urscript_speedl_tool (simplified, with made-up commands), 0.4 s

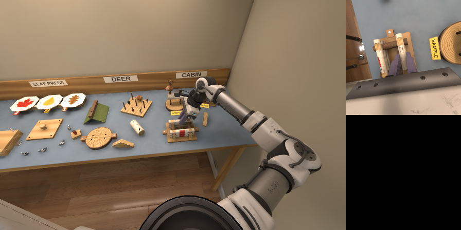R 39 545 480, -42 91 -4, -11 0 99, 16. Base. Camera 601, 0 73 69, 100 0 0

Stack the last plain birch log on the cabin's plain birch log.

speedl(in_tool([-0.002, 0.000, 0.005, 0.00, 0.00, 0.00]), a=5)
rq_move(194)
set_base([0.000, 0.000, 0.000])
